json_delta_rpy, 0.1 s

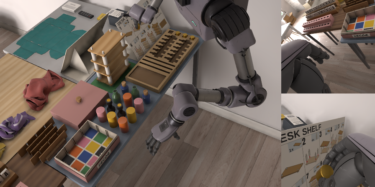R 129 -576 257, 7 -17 -98, -55 -83 10, 23, tips 15 29 124, 22 67 125, 5 67 125, -12 42 56, -28 39 51. L 333 301 322, -6 7 -100, -99 13 7, 96, tips 15 12 123, 26 -105 124, 5 -106 125, -16 -106 122, -40 -102 103. Base. Camera 564 931 1377, -17 -65 -75, -93 35 -9

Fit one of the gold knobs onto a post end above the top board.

{"right": {"position": {"x": 19.9, "y": 9.1, "z": 15.5}, "rotation": {"roll": 0.1, "pitch": -0.4, "yaw": 1.8}, "grip": 0.09}}
